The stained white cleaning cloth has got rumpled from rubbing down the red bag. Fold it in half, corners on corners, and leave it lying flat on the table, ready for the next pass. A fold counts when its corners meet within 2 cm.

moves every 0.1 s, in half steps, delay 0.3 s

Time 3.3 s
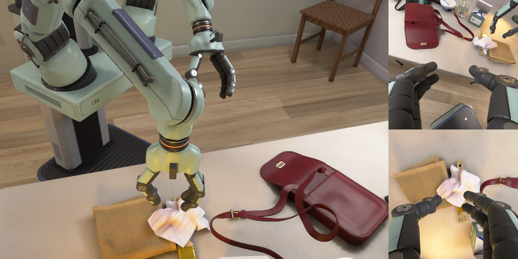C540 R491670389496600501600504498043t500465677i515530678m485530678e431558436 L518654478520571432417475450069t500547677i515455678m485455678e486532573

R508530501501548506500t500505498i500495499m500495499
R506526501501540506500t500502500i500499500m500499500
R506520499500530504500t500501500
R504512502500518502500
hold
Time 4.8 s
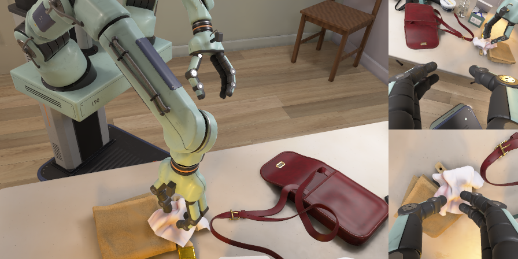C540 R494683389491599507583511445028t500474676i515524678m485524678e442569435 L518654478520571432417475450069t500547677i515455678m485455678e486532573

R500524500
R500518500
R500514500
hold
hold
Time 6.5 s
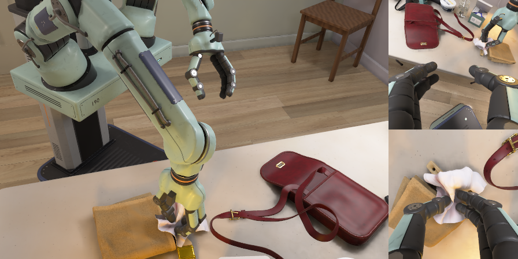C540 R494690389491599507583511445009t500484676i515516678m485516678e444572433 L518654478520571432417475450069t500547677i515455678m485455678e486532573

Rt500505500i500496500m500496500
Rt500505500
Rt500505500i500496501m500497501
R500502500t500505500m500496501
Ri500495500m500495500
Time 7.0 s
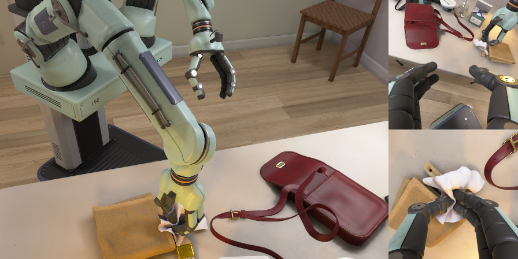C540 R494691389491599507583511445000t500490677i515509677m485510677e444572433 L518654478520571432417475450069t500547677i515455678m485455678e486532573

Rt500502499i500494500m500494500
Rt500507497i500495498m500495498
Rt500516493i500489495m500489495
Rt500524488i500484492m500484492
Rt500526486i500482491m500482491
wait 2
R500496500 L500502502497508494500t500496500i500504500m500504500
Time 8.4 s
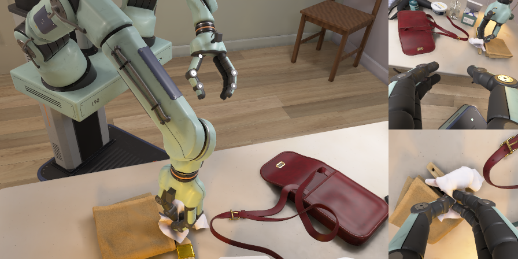C540 R494687389491599507583511445000t500492678i515507678m485508679e443571434 L518655478514567427409479464060t500542677i515459678m485459678e491534575

R500460504 L507508505484544484500t500499500i500501500m500501500e549528503
R501458510 L503508506484542484500t500495500i500504500m500504500
R502458518498500500500 L502512504483536488500t500502500i500499500m500499500
R504458534498500498500 L504514502481526494500t500501500
R505456548498500496500 L506518497480518498500i500499500m500499500
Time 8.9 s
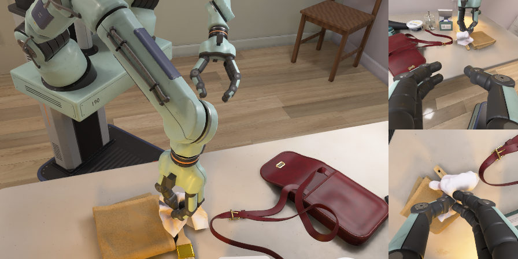C540 R494676390491599507583511445000t500492678i515507678m485508679e441566436 L519656479493556417400493504048t500536676i515465678m485465678e504540578

R509456557498500496500 L503520494478512502500
R509456563498500496500 L504522496476508505500
R510456567498500496500 L504522496475506507500
R507456566498500496500 L504522496475506507500
R507456566498500496500 L504524496477506507500
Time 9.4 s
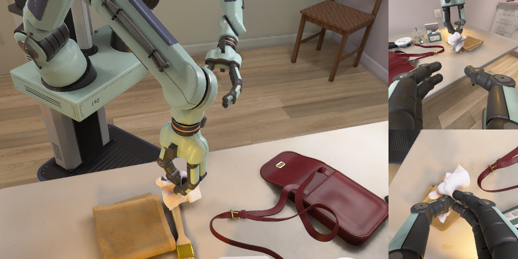C540 R495665401494600504583507445000t500492678i515507678m485508679e436556443 L519660478478541412403499524049t500536676i515465678m485465678e517550575

R509456565498500496500 L503524494477504507500
R509458563498500496500 L501522494479504506500
R507462558500500496500 L502520496480506504500
R505470548 L502516498482504504500
R504476536500500498500 L502512498486502504500
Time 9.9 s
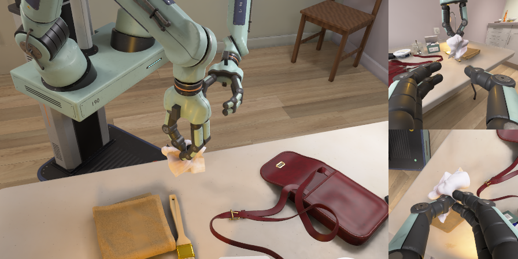C540 R498654418498600501583502444000t500492678i515507678m485508679e429545453 L520666477472520406404499529049t500536676i515465678m485465678e531566573

R502488520 L502506498
L500502498498502500500
R500500498
hold
hold
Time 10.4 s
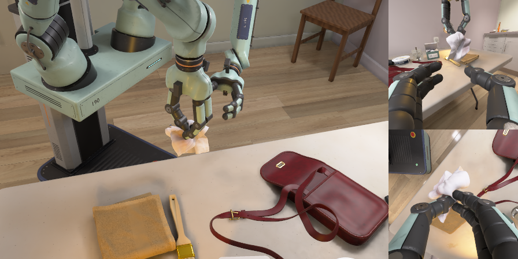C540 R499647428500600500583500445000t500492678i515507678m485508679e425540459 L520668476469509405405500531049t500536676i515465678m485465678e539579572

hold
hold
hold
hold
hold
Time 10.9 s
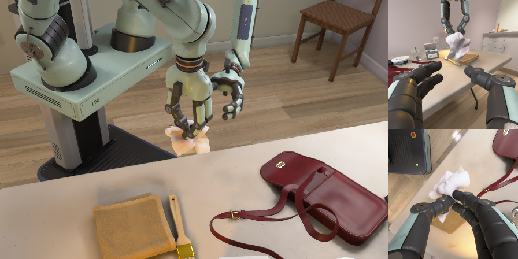C540 R499647427500600500583500444000t500492678i515507678m485508679e425540459 L520668476468509406405500532049t500536676i515465678m485465678e539579572

hold
hold
hold
hold
hold
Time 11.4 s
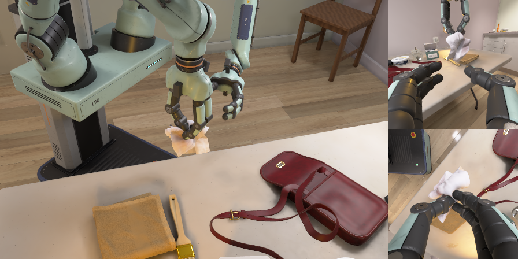C540 R499648427500600500583500444000t500492678i515507678m485508679e425540459 L520668476468509406405500532049t500536676i515465678m485465678e539579572

hold
hold
hold
hold
hold
hold
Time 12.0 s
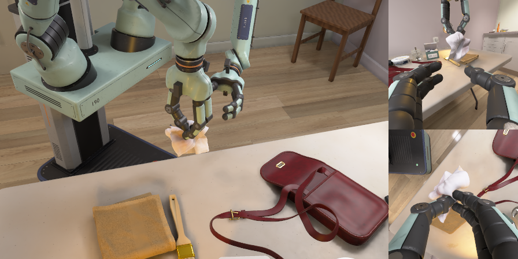C540 R499648427500600500583500444000t500492678i515507678m485508679e425540459 L520668476468509406405500532049t500536676i515465678m485465678e539579572

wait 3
R502498502500512500500 L498500500500498500500t500498500i500503500m500503500
R504496504500528500500 L496498498t500497500i500502500m500502500
R507494507500544500500 L494498497500496500500t500499500i500501500m500501500
R507494509500554500500 L494498497498496500500t500499500i500501500m500501500
R509494509500562500500 L492498497498494500500t500495499i500504499m500504499
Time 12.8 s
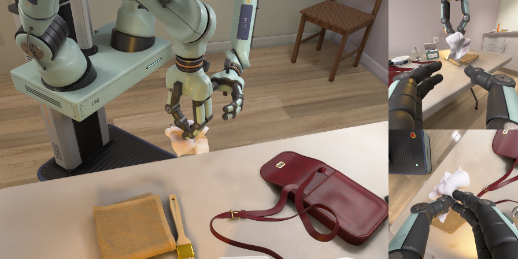C540 R499647427500600500581500442000t500492678i515507678m485508679e425540459 L520668476469509405405500532049t500536676i515465678m485465678e539579572

R509492509500566500500 L492498497500494500500t500499500i500501500m500501500
R509492509500566500500 L492498497500494500500t500496500i500503500m500503500
R509492509500566500500 L492498497500494500500t500502501i500499501m500499501e497498492
R511494509500568500500t500524487 L494498497498494500500e499500494
R511492511500568500500 L491498495498494500500e499500494
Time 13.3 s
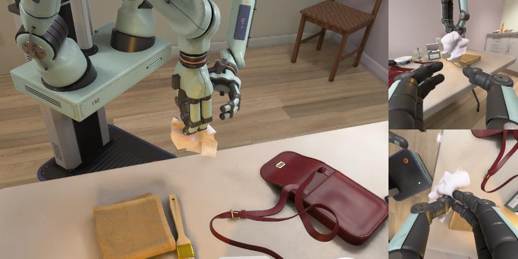C540 R501646429500600500544500410000t500492678i515507678m485507679e427539462 L518668475473508404404500527041t500532676i515469677m485469677e539579572

R509492511500568500500 L491498495500494502500
R509492511500568500500 L491498495500494500500
R509494509498566500500 L491498493498494500500
R511494509500566500500 L489498491498494500500
R511494509500568500500 L489496489498494500500
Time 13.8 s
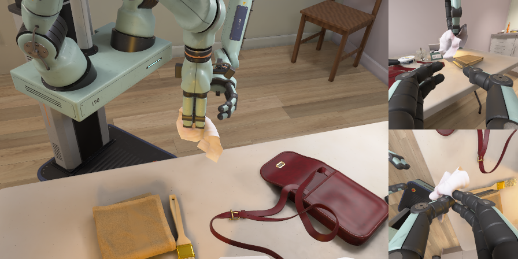C540 R504644432500600500485500401000t500492678i515507678m485507678e430538467 L516667474478507403403500522043t500533677i515468678m485468678e538578571

R509494509500568500500 L488496485498494500500
R509494509500568500500 L486498483498494500500
R509496509500568500500 L486498485500494500500
R509496509500568500500 L486498485500494500500
R509494509500566500500 L486496483498494500500
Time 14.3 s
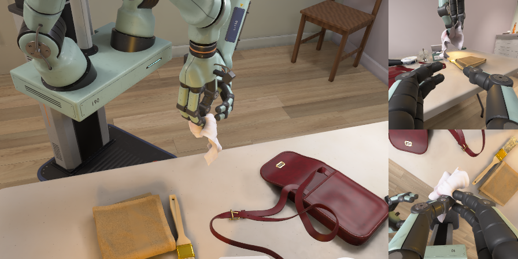C540 R506642434500600500435500424000t500492677i515507678m485507678e434538473 L514667472483506402402500517043t500533677i515468678m485468678e539580569

R511494511500566500500 L486496483498494500500
R511496509500566500500 L488498483498492500500
R509496509500564500500 L488496485498492500500
R509496509500560500500 L488498487498494500500
R507496507500550500500 L489498489498496500500
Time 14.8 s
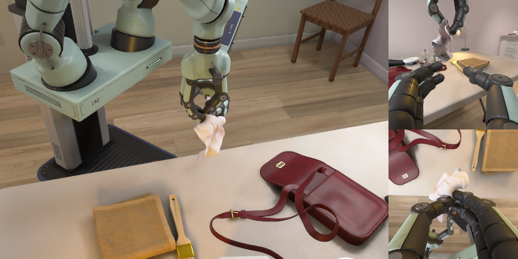C540 R509641437500600500402500481000t500493677i515507678m485507678e438538479 L511666467489505401401500512043t500534677i515468678m485468678e538581566

R504496504500536500500 L493498491
R502498502500520500500 L497498494500498500500
hold
hold
R500500500
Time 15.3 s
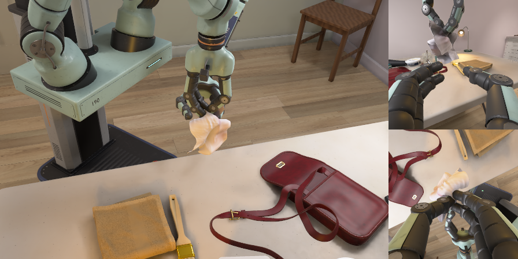C540 R511640439500600500404500529000t500493677i515507678m485507678e442539485 L508666464493503400400500507043t500534677i515468678m485468678e539584563

hold
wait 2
L502500496499500490500t500497500i500503500m500503500e493496489
L503502494500500480500t500497499i500502499m500502499e490494483
L505504487499500470500t500493498i500505499m500505499
L504504485498500462500t500498500i500502500m500502500
